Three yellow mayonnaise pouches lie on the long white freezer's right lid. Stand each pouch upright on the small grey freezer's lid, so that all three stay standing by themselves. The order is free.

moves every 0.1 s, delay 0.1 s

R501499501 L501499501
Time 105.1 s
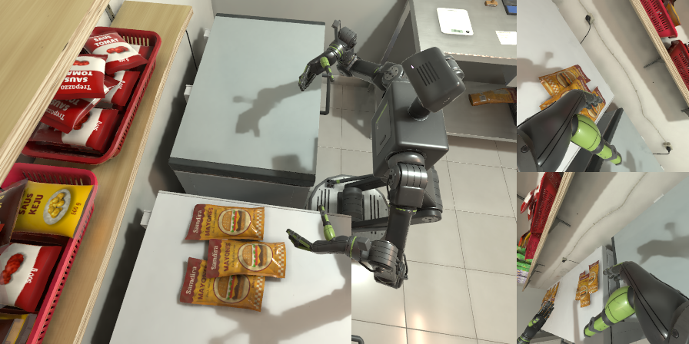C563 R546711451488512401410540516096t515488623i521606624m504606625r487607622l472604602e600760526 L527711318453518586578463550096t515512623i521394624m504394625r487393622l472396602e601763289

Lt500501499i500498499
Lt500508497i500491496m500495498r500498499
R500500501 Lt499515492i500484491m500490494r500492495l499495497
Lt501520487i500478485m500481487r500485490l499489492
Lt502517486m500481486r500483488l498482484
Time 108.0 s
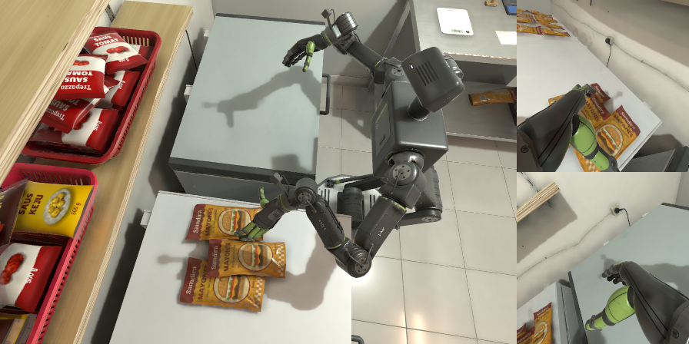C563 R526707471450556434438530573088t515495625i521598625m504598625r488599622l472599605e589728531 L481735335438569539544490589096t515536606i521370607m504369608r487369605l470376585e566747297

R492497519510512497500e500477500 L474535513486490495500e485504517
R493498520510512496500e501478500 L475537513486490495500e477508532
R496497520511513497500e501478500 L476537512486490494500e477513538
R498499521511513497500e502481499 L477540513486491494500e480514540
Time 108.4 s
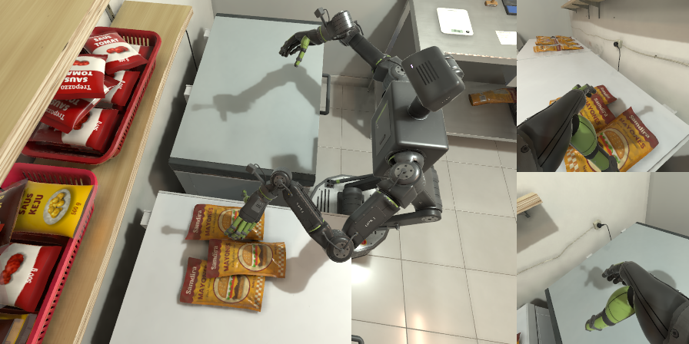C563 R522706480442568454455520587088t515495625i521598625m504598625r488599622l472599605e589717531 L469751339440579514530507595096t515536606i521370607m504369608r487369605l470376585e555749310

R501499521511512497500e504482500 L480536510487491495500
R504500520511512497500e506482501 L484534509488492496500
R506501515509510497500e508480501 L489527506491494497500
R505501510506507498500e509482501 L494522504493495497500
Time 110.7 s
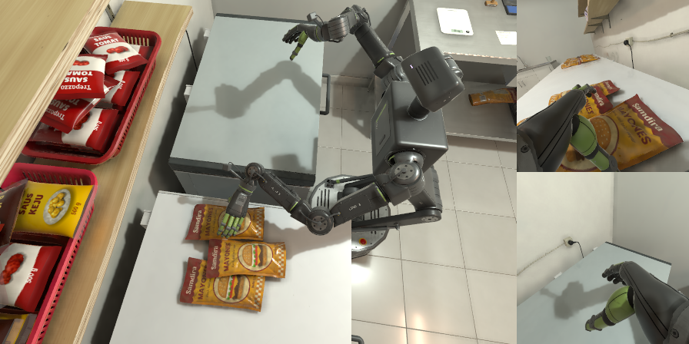C563 R523707494440579488480500598088t515495625i521598625m504598625r488599622l472599605e593704532 L457777344450585482515529594096t515536606i521370607m504369608r487369605l470376585e547756332

L501504499
L501504500
L501504500
L501504500
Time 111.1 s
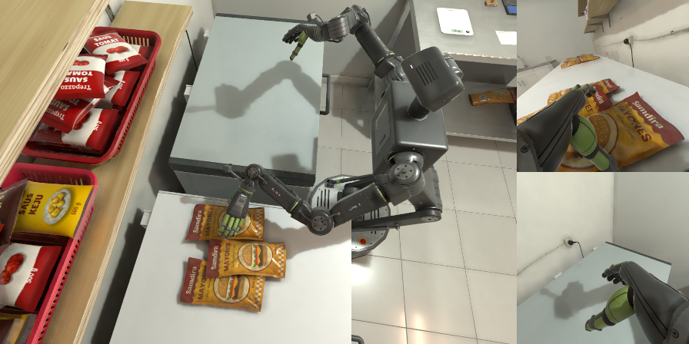C563 R523707494440579488480500598088t515495625i521598625m504598625r488599622l472599605e593704532 L457780344450585482515529594096t515536606i521370607m504369608r487369605l470376585e547757332

L501504500
L501504499
L501504499
L501504500
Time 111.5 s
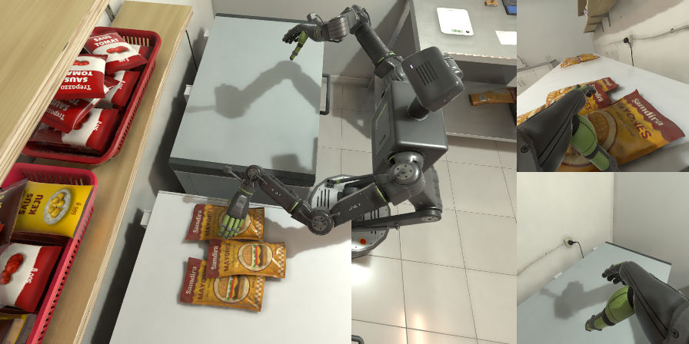C563 R523707494440579488480500598088t515495625i521598625m504598625r488599622l472599605e593704532 L457782344450585482515529594096t515536606i521370607m504369608r487369605l470376585e547757332

L501504500
L501504500
L501504499
L501504499
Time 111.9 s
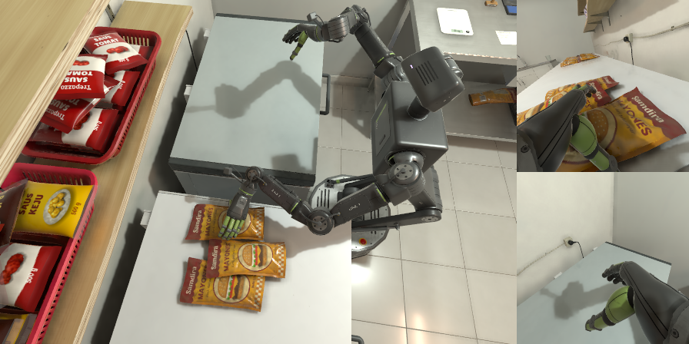C563 R523707494440579488480500598088t515495625i521598625m504598625r488599622l472599605e593704532 L457784344450585482515529594096t515536606i521370607m504369608r487369605l470376585e548758332

L501504499
L501503500
L501502500
L501502500
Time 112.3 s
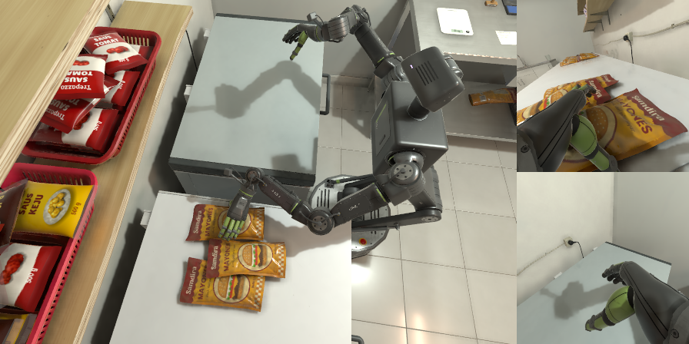C563 R523707494440579488480500598088t515495625i521598625m504598625r488599622l472599605e593704532 L457786344450585482515529594096t515536606i521370607m504369608r487369605l470376585e548759333

L502503499
L501503499
L501502499
L501502500
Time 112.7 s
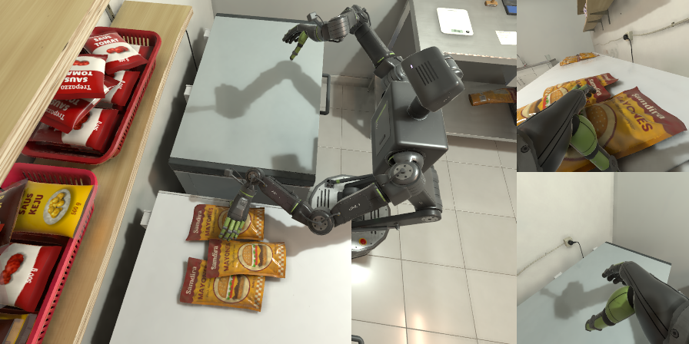C563 R523707494440579488480500598088t515495625i521598625m504598625r488599622l472599605e593704532 L457788344450585482515529595096t516536606i521370607m504369608r487369605l470376585e548760333

L501503499
L501499499
Lt498500500
hold
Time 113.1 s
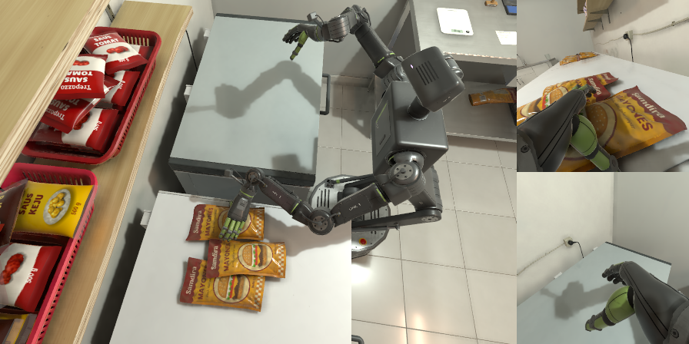C563 R523707494440579488480500598088t515495625i521598625m504598625r488599622l472599605e593704532 L458788344450585482515529595096t516537606i521370607m504369608r487369605l470376585e549760333

hold
Lt498500500
hold
L500499498
L499498493501500501500
L498497488503500501500t498499500
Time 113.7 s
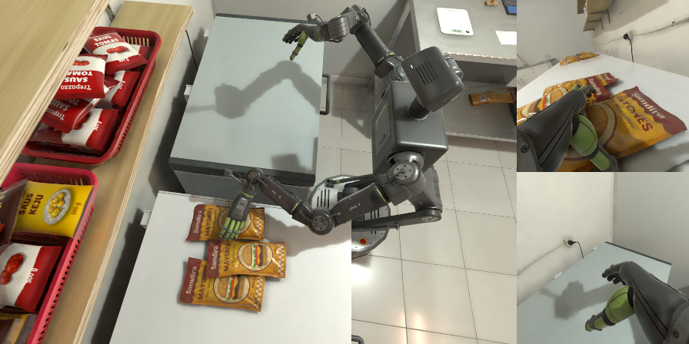C563 R523707494440579488480500598088t515495625i521598625m504598625r488599622l472599605e593704532 L457788344450585482515529595096t515537606i521370607m504369608r487369605l470376585e549760333

L499501487506500499500
L500505488508500498500
L500507491510500499500t498499500
L500508493510500499500
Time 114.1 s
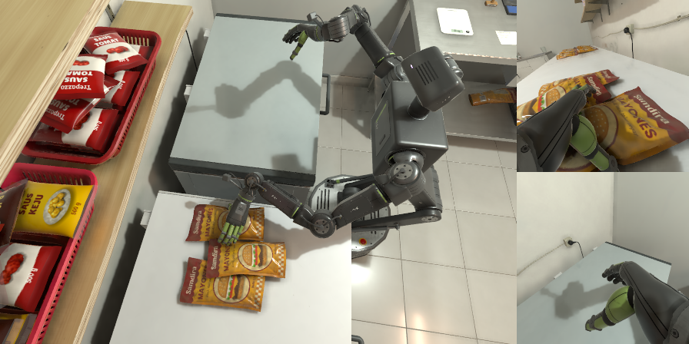C563 R523707494440579488480500598088t515495625i521598625m504598625r488599622l472599605e593704532 L457789341451586490515520597096t515537606i521370607m504369608r487369605l469376585e550760330

L500507495509500499500
L501506495507500499500t499499501i500508507m500507506r500507506l502507508
L501505495503500499500t500499501i500513510m500512510r500512510l502511512
L501503496499500500500i500513510m500512510r500513510l502511511
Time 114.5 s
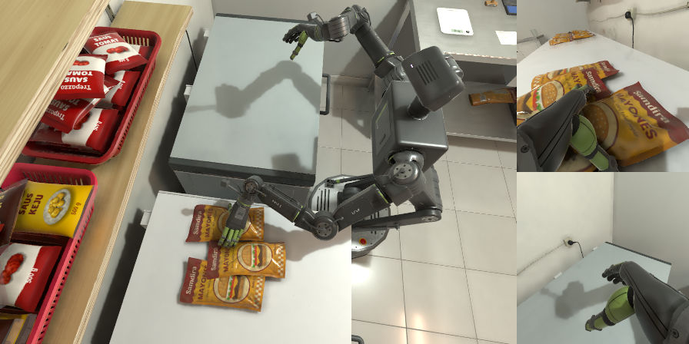C563 R523707494440579488480500598088t515495625i521598625m504598625r488599622l472599605e593704532 L456790340452588501515507599096t515537605i521371608m504371609r488369604l470376585e551760328

L500503498i500514509m500513509r499513509l501511510
L500503499499501501500i500512508m500514508r499514509l501511509
L500503500499501501500i500512507m500515507r499514508l501511509
L500503501500501500500i500513505m500515505r499515507l501511508
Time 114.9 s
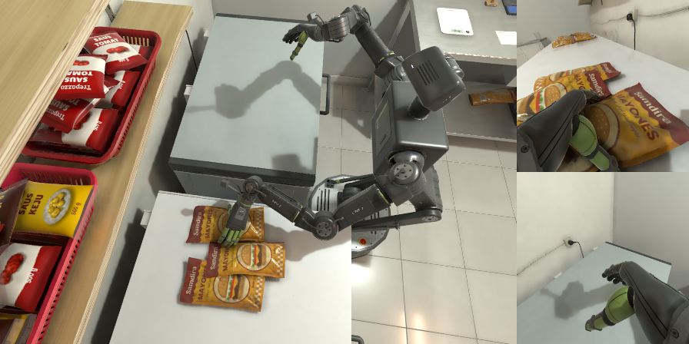C563 R523707494440579488480500598088t515495625i521598625m504598625r488599622l472599605e593704532 L457790339452588497514511598096t516537605i521388621m504383621r488380615l471384594e550760328

L500502501501502500500i500513503m500515503r499516505l501499499
L499502502i500510501m500501500r499515503
L499502502502502501500i500513500r500503501
L500501503t498494505i500504501m501503501r500499500l500501500
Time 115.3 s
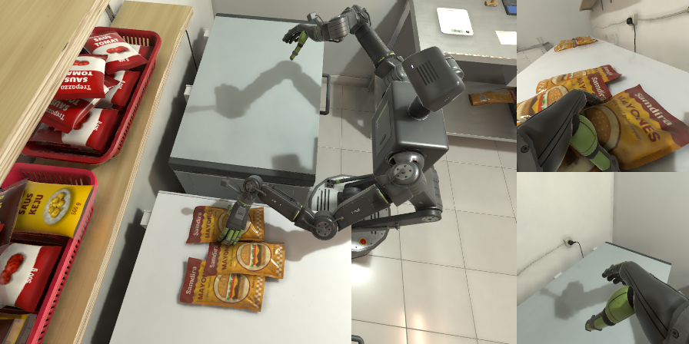C563 R523707494440579488480500598088t515495625i521598625m504598625r488599622l472599605e593704532 L457789338452588494514514598096t517537605i521400625m503392624r487390619l472387596e550760329

L500501502503502500500t499485511i500510503m501509502r501501500l500501501
L500500501504501500500t500475515i500517503m501515503r500505502
L500500501504501500500t500473513i500520502m501515502l500501501
L500501502504502500500t500472510i500520500m501517502r500504501
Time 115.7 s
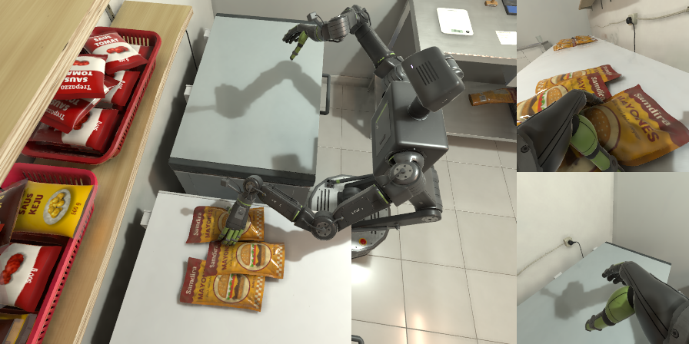C563 R523707494440579488480500598088t515495625i521598625m504598625r488599622l472599605e593704532 L457788338452588496514512598096t517527615i521404626m504391625r488387618l472386595e550760328

L500501502504502500500t499474508i500519499m501517501r500504501
L500502501504501500500t499474506i500518498m500517500r500503501l500501501
L500502502504501500500t499473505i500518498m500518500r500501501l500502501
Lt499473504i499518498m500519500
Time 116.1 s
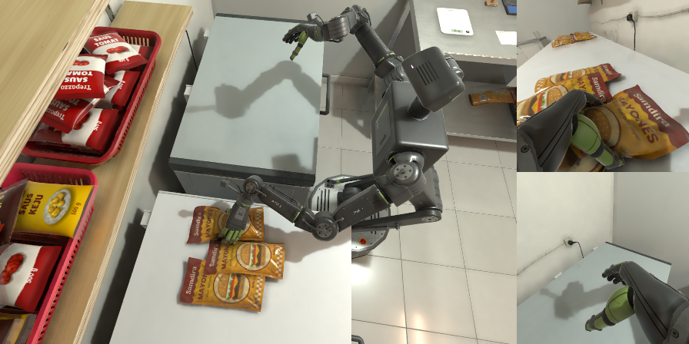C563 R523707494440579488480500598088t515495625i521598625m504598625r488599622l472599605e593704532 L457788338452588499514509599093t517513621i521414626m504397625r488392620l472388597e550760328

L500502501502501499500t499473502i499520497m500513499r500502501l500501501
Lt499473502i499521497m500511499l500502502
Lt499474502m500511499l500501501
Lt500468503i500527495m501519498r500503501
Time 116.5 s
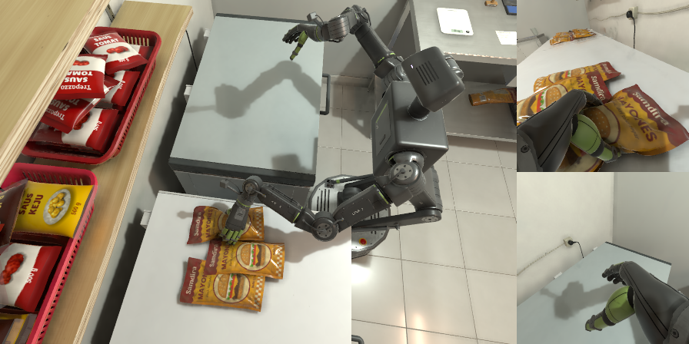C563 R523707494440579488480500598088t515495625i521598625m504598625r488599622l472599605e593704532 L457788339453588501515507599075t517504624i521418625m504410625r488390620l472387596e550759328

Lt500466503l500501501
L500502502l500509506
hold
L500503502r499502501l500507505
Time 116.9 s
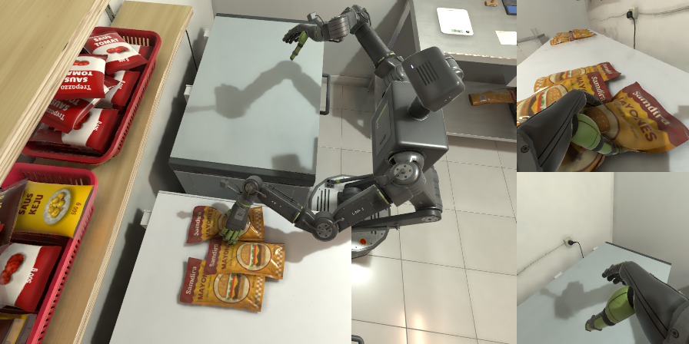C563 R523707494440579488480500598088t515495625i521598625m504598625r488599622l472599605e593704532 L457787339453588501515507599065t516499626i521424626m504414626r488392620l472388597e550759328

Lr499508502l500501501
hold
Lt500471500l500506504
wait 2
L500501502r500506501
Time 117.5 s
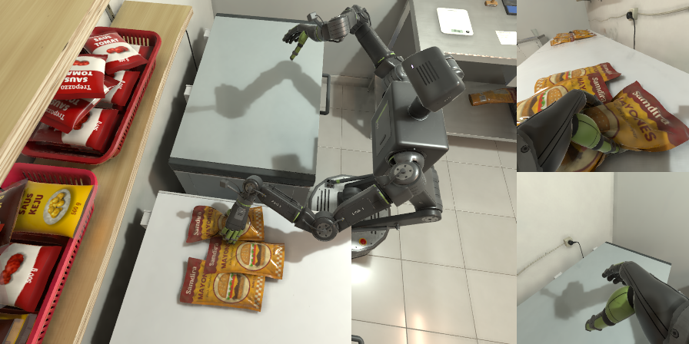C563 R523707494440579488480500598088t515495625i521598625m504598625r488599622l472599605e593704532 L457787339453588500515507599062t516498627i521425625m505416626r488396621l471391599e550759328

L500498502l501505503
L500494502
L500490502r500505501
L500485502t500471500i499519495m499512497r500505501l501503502
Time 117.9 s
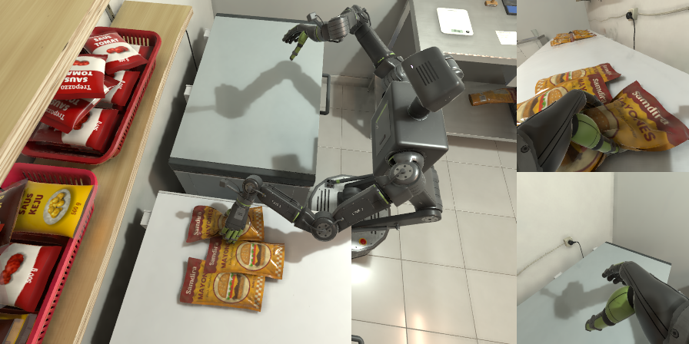C563 R523707494440579488480500598088t515495625i521598625m504598625r488599622l472599605e593704532 L457786339453588501515507599060t516498627i521426625m505418626r488398621l471393600e550759328

L500479502e497490496
L501473502502502504500
L503469501502503508500t502472499i500518495l500501501
L507464499503503510500r500503500
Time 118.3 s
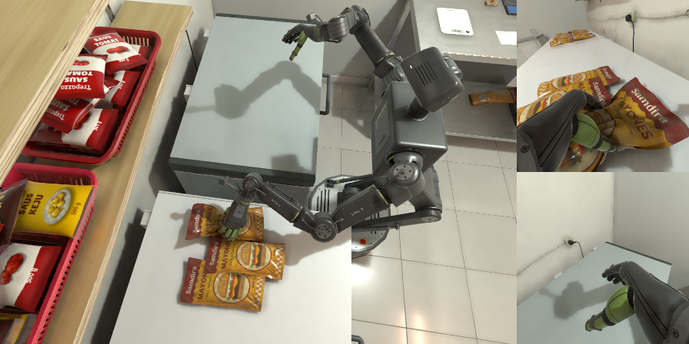C563 R522707494440579488480500598088t515495625i521598625m504598625r488599622l472599605e593704532 L456780339452588503516506599054t514495627i520428625m504422625r487401622l472395602e549756326

L510462499503504511500m501509498
L512462498503504512500r500502500
L515464498504505512500i500517496r500503500
L517465498504505512500t502475498i500517496
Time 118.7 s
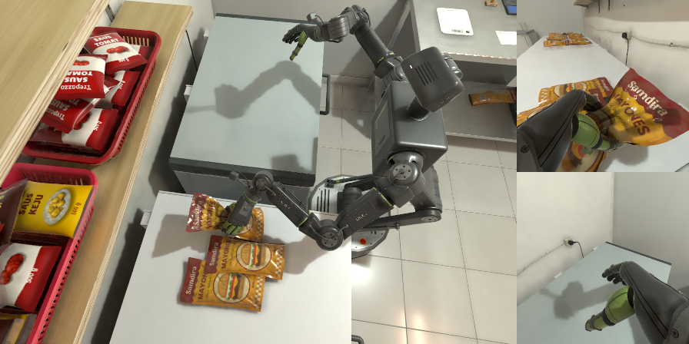C563 R523707494440579488480500598088t515495625i521598625m504598625r488599622l472599605e594704532 L459766339438578509520505598050t514491627i520430625m504423625r488404622l472397603e553756318

L519466499503504512500m500508498r500503500e514497479
L519469499503504511500m500508498r500503500e513496480
L518474498502504509500t502475497i500518495m500508498e512497483
L512482499501503506500m500508498r500503500e508498490
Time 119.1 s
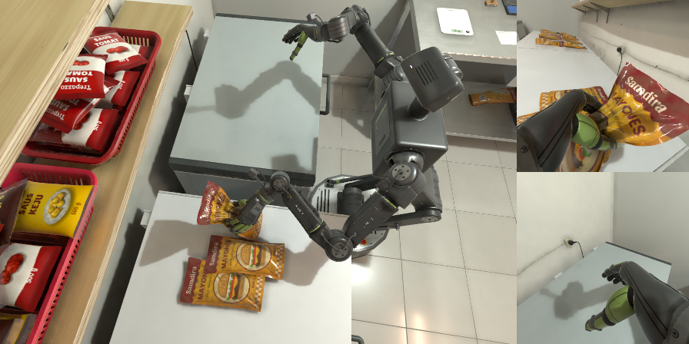C563 R523707494440579488480500598088t515495625i521598625m504598625r488599622l472599605e594704532 L467752339426565517526504597048t514490627i520430625m504424625r488408622l472397603e560756309

Lr500503500e503499496
L502495500t503476497i500519495m500507498r500503500
Lt503476496r500503499
L502496500500500500500i501518495m500508498r500503499
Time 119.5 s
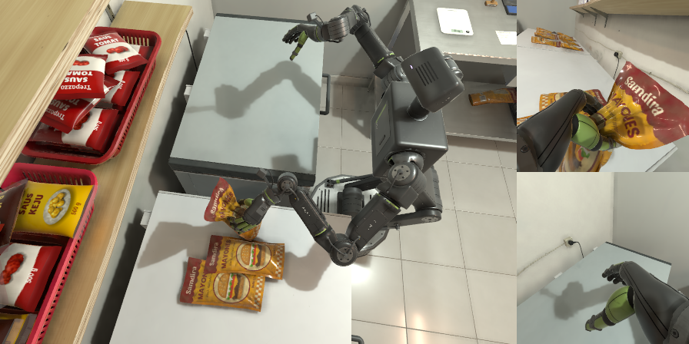C563 R523707494440579488480500598088t515495625i521598625m504598625r488599622l472599605e593704532 L469749338423561519528504596045t513489626i520432625m504427625r488411622l472396603e562756306

Lt503475496i501520494m500508498r500504500
R502498500 L504495507501502500500t503474495i501521494m500509498r500505500
R502498500e502496500 L506494516501503501500t503473494i500522493m500509498r500505500
R501497500500499501500e504495501 L509493526502505502500t503473494i500523493m500510498r500505500
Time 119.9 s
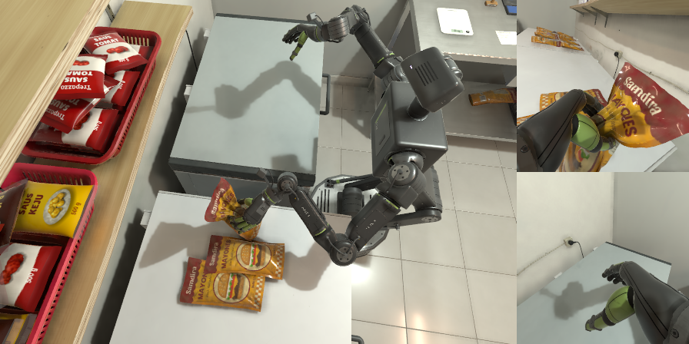C563 R523707494440579488480500598088t515495625i521598625m504598625r488599622l472599605e593704532 L470748339423561520528503596039t514486626i520434625m504430624r488416622l472396603e562756306

R502496500e504494501 L511492534503507503500t504471492i499527492m500514497r500504500
R502496500499499501500e504494500 L513491541503508504500t506474493i499524493
R502496500e503495500 L515491546504509504500t506478495i500522494m500512497
R502496500500499501500e503495500 L515491548504510503500t506484497i503518495m500511498r500503500l500499500
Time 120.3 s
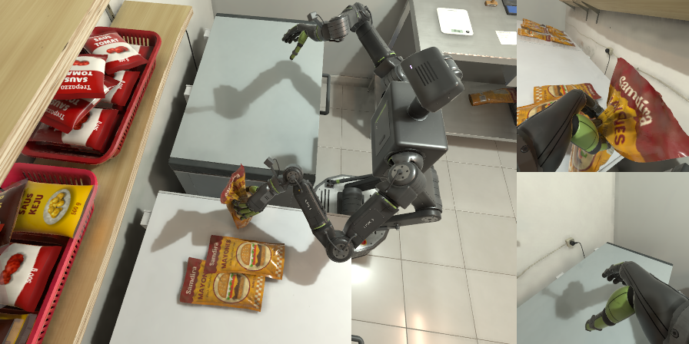C563 R522706493439578487479500598088t515495625i521598625m504598625r488599622l472599605e595701532 L473747354423557530537501593030t510483624i517441626m504436625r488420622l472396603e560758311

R501496499e503494500 L514491548504510503500t505489499i503516496m500509498
R501497499500499501500e503496500 L514493548505509504500t505490499i501514496m500508498
R501495499499499501500e503496500 L515493548505509504500t506490500i500513497m500507498l500501501
R501495499499499501500e503496500 L515493548504510504500t507489500i499512497m500506498
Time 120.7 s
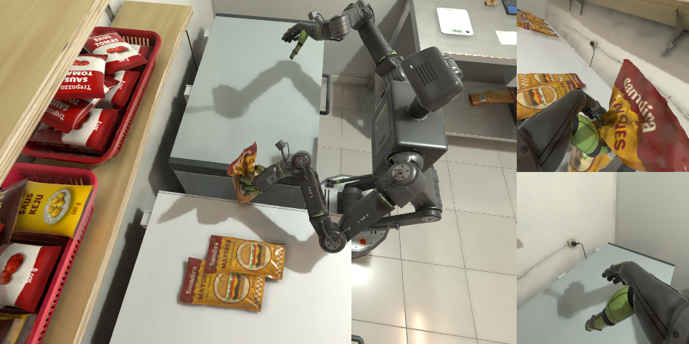C563 R522705493438577486477500597088t515495625i521598625m504598625r488599622l472599605e597699532 L479744376425550544550498587037t508491624i521440627m504437627r488422622l472397603e556762319

R502495499500499502500e503496500 L514493548505510504500t507488501r500501500
R502496499e503496500 L514495548505510504500t507484500l500499500
R501496498500499501500e503495500 L513495548505509504500t507479500i499516495m500509497l500498499
R501496498e503495500 L513495548505509504500t508473499i499519494m500510496r500502500l499500500
